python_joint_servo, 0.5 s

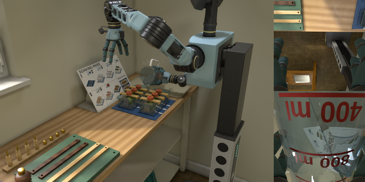R joints 19 62 -69 101 -75 -55 -24, 529 -291 134, 100 5 3, 1 36 -93, 112, tips 19 -59 130, 19 69 128, -19 69 128, -19 -62 131. L joints -4 125 26 104 129 -99 117, 385 339 465, 0 0 -100, 0 -100 0, 112, tips 19 66 131, 19 -66 131, -19 -66 131, -19 66 131. Torso joints 830. Base. Camera -353 1304 824, 50 -77 -41, -84 -54 -2
right.servo_j([0.329, 1.076, -1.211, 1.770, -1.313, -0.969, -0.422])
right.gripper.move(0.112)
right.move_thumb(0.019, -0.059, 0.130)
right.move_index(0.019, 0.069, 0.128)
right.move_middle(-0.019, 0.069, 0.128)
right.move_ring(-0.019, -0.062, 0.131)
left.servo_j([-0.064, 2.175, 0.456, 1.820, 2.256, -1.726, 2.040])
left.gripper.move(0.112)
left.move_thumb(0.019, 0.066, 0.131)
left.move_index(0.019, -0.066, 0.131)
left.move_middle(-0.019, -0.066, 0.131)
left.move_ring(-0.019, 0.066, 0.131)
torso.move(0.830)
base.move(0.000, 0.000, 0.000)

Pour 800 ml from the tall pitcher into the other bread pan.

right.servo_j([0.331, 1.084, -1.208, 1.791, -1.301, -0.970, -0.477])
right.gripper.move(0.096)
right.move_thumb(0.019, -0.027, 0.131)
right.move_index(0.019, 0.017, 0.132)
right.move_middle(-0.019, 0.019, 0.133)
right.move_ring(-0.019, -0.017, 0.133)
left.servo_j([-0.060, 2.171, 0.454, 1.823, 2.254, -1.727, 2.040])
